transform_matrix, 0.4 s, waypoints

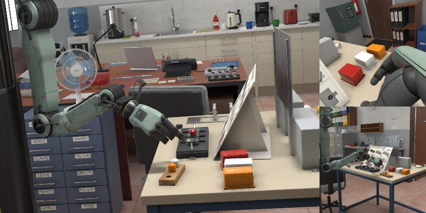R 559 -199 105, 69 27 -67, 36 -93 -1, 23, tips 20 27 148, 20 86 150, 8 53 90, -13 48 80. Base. Camera 655 -1916 557, -8 98 -20, 99 7 -9
matrix: 0.629 0.357 0.691 0.559 0.233 -0.934 0.271 -0.199 0.742 -0.009 -0.670 0.105; gripper: 0.023; thumb: 0.020 0.027 0.148; index: 0.020 0.086 0.150; middle: 0.008 0.053 0.090; ring: -0.013 0.048 0.080
base: 0.000 0.000 0.000

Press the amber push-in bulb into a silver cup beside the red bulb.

matrix: 0.631 0.349 0.692 0.539 0.232 -0.937 0.261 -0.315 0.740 -0.004 -0.673 0.087; gripper: 0.024; thumb: 0.020 0.027 0.149; ring: -0.013 0.049 0.079
